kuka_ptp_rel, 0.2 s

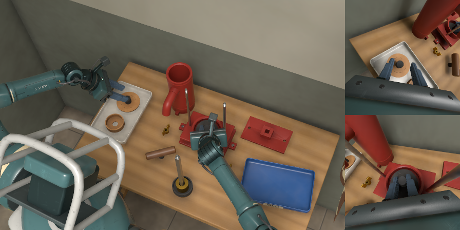R joints 55 30 -75 98 -146 47 35, 548 -7 62, 59 47 -66, 64 -77 1, 20. L joints 51 73 -68 100 -84 40 -19, 502 311 69, 45 -46 -76, -60 -79 12, 44. Torso joints 249. Base. Camera -92 -484 1532, 36 35 -86, 58 -81 -9

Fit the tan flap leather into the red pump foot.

R: GRIP(0.4)
L: PTP_REL {A1 -1.61, A2 0.82, A3 -0.57, A4 0.81, A5 -1.79, A6 -3.04, A7 -5.28}
